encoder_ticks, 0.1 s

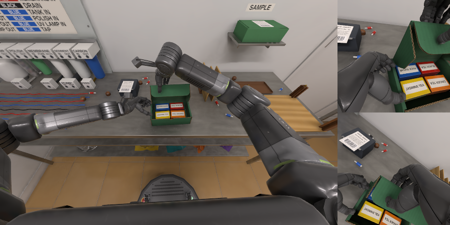R joints 76 14 -64 94 44 -93 65, 526 24 201, -5 11 -99, 100 6 -4, 34, tips 16 26 123, 21 74 125, 4 75 125, -13 77 121, -27 79 109. L joints 74 52 -97 109 32 -26 111, 496 85 81, 3 -72 -69, -100 -8 4, 67, tips 16 -5 124, 21 -88 125, 4 -88 125, -13 -88 122, -27 -90 109. Torso joints 293. Base. Head -3 50. Camera 84 -2 576, 61 -3 -79, -5 -100 0
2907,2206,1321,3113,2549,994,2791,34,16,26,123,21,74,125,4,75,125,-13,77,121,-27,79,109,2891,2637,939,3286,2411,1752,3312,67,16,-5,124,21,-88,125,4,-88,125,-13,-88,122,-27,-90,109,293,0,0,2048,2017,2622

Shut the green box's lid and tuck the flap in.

2857,2245,1274,3250,2433,1006,2870,37,15,21,124,21,76,125,4,76,125,-13,77,121,-27,79,109,2877,2630,935,3274,2395,1755,3308,52,-2,-17,122,19,-84,125,4,-87,125,-13,-88,121,-27,-89,109,292,0,0,2048,2018,2620
